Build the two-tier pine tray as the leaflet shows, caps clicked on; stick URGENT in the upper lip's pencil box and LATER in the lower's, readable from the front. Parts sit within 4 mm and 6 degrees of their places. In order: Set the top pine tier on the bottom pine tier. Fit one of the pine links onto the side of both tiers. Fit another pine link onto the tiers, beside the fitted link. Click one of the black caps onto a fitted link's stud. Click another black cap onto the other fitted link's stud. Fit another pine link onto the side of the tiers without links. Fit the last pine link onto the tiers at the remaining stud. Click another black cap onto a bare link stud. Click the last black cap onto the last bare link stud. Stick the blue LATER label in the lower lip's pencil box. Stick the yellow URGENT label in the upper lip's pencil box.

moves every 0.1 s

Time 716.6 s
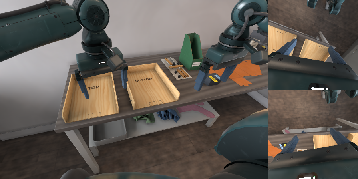C542 R569569331500600500408500460110e626528284 L482569323500600500409500459110e421526280 E477542

hold
hold
B500498499
B500496499
B500494499
B500493498
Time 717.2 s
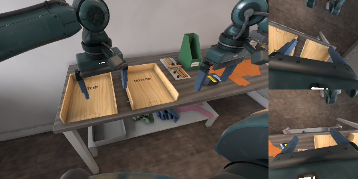C542 R569569331500600500408500460110e626528284 L482569323500600500409500459110e420526280 E477542

B501491497
B501489497
B501487496
B500485495
B500483495
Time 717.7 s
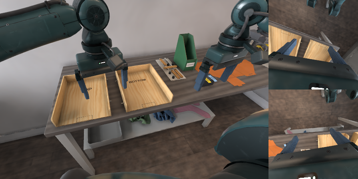C542 R569569331501600500408500460110e626528284 L482569323500600500409500459110e421526280 E477542

B501482495
B501481495
B501479494
B501477493
B501475493
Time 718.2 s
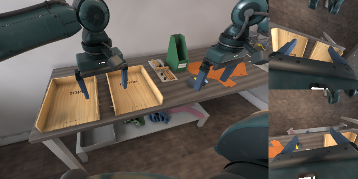C542 R569569331500600500408500460110e625528284 L482569323500600500409500459110e419526279 E477542

B501474493
B501473492
B501472491
B501470491
B501469491
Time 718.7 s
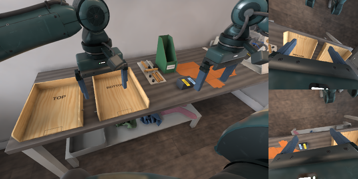C542 R569569331500600500408500460110e624528284 L482569323500600500409500459110e419526279 E477542

B501468491
B501467491
B501466490
B501465490
B501464489
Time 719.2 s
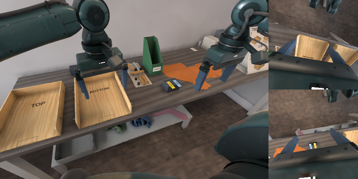C542 R569569331500600500408500460110e624528284 L482569323500600500409500459110e419526279 E477542

B501463489
B501462489
B501462489
B501461489
B502461489
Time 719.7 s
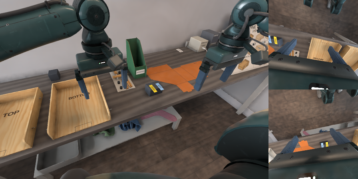C542 R569569331500600500408500460110e624528283 L482569323500600500409500459110e419526279 E477542

B502461488
B501461488
B501459488
B501459489
B501460489
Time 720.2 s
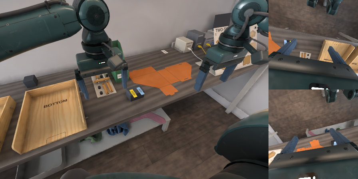C542 R569569331500600500408500460110e626528284 L482569322500600500409500459110e421526280 E477542

B501460488
B502460488
B502460488
B501461489
B501461489
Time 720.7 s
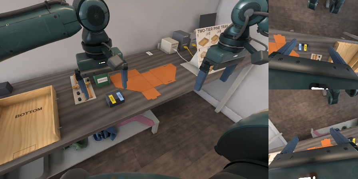C542 R569569331500600500408500460110e624528283 L482569323500600500409500459110e419526279 E477542

B501461489
B501462489
B501462489
B501463489
B501464489
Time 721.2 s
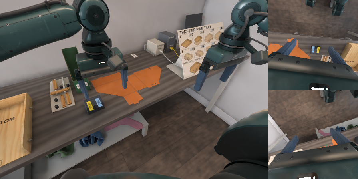C542 R569569331500600500408500460110e626528284 L482569322500600500409500459110e421526280 E477542

B501465490
B502466490
B502467490
B501468491
B501469491
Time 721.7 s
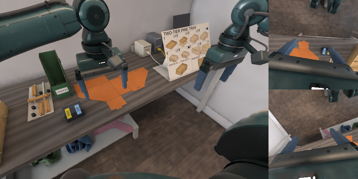C542 R569569331500600500408500460110e624528283 L482569322500600500409500459110e419526279 E477542

B501470491
B501472492
B501473492
B501474492
B501476493
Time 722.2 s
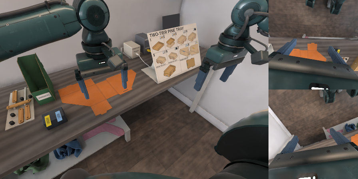C542 R569569331500600500408500460110e624528284 L482569322500600500409500459110e419526279 E477542

B501478494
B500479494
B500480494
B501482495
B501484495
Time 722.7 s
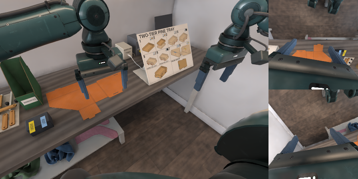C542 R569569331500600500408500460110e626528284 L482569323500600500409500459110e421526280 E477542

B501485496
B500487496
B500489497
B500491497
B501493498
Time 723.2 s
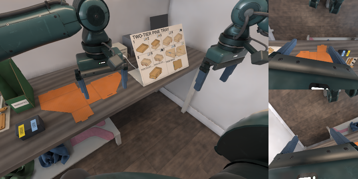C542 R569569331500600500408500460110e626528284 L482569323500600500409500459110e420526280 E477542

B501495499
B500496499
hold
hold
hold
